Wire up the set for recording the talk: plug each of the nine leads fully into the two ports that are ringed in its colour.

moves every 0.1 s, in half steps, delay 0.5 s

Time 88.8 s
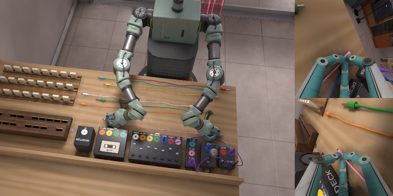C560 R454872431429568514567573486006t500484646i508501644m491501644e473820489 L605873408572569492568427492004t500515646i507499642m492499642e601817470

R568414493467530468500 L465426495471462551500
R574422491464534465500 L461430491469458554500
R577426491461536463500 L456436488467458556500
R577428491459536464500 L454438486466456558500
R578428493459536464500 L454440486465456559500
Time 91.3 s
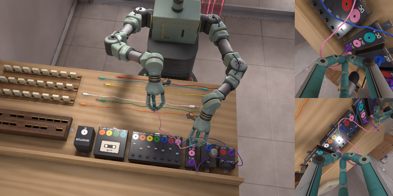C560 R519811418503581442512442419005t500484646i508501644m492502644e466783497 L568842381474576440524565572004t500515646i507499642m492499642e626804473

hold
hold
hold
R499498502 L500496503
R497500500 L499496502
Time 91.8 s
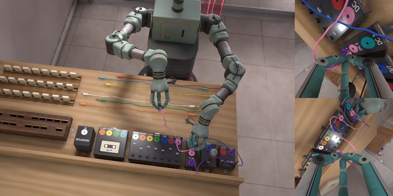C560 R523807417505576435503435424005t500484646i508501644m492502644e467782497 L568851380473575440524566572004t500515646i507499642m492499642e625810472

hold
hold
hold
hold
hold
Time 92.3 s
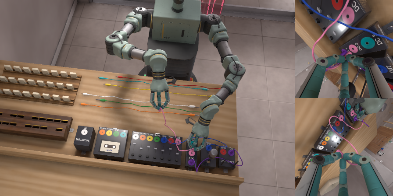C560 R523807417505576435503435424005t500484646i508501644m492502644e467782497 L568851380473575440524566572004t500515646i507499642m492499642e625810472

L502508504497500503500
L501518506496500505500
L502522504
L500518503
L500510500
L501506498
L500506503
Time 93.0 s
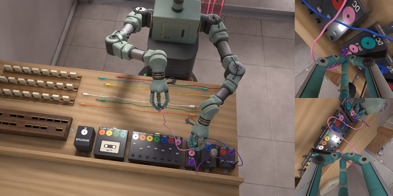C560 R523807417505576435503435424005t500484646i508501644m492502644e467782497 L568851379473575440524566572004t500515646i507499642m492499642e625810472

L499508507
L500508510
L499508507
Lt500501501
hold
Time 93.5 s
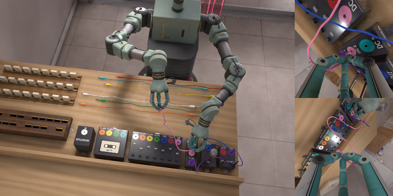C560 R523807417505576435503435424005t500484646i508501644m492502644e467782497 L568855379472574439522567571004t500515646i507499642m492499642e627813472

Lt500501500
hold
L499508504
L501512506
L499518507
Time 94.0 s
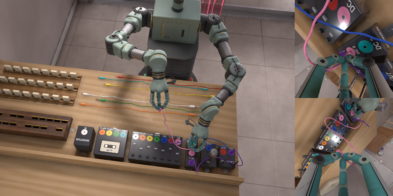C560 R523807417505576435503435424005t500484646i508501644m492502644e467782497 L568855380472573438522568570004t500515647i507498642m492498643e627814473

L501522508
L499524507
L499528507
L499532507501500498500
L499534507
L501536506i488507492m510507494
Lm511507494
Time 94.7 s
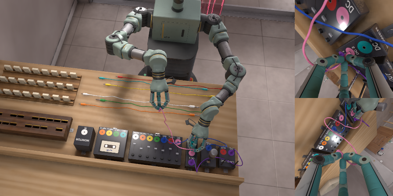C560 R523807417505576435503435424005t500484646i508501644m492502644e467782497 L568856380472573438522568570005t500515646i507497642m492497643e628814473

hold
hold
hold
R511506499 L500508500t500503500i509496504m491498503e487498497
R523514498 L498494499i511496505m490497504e482488493
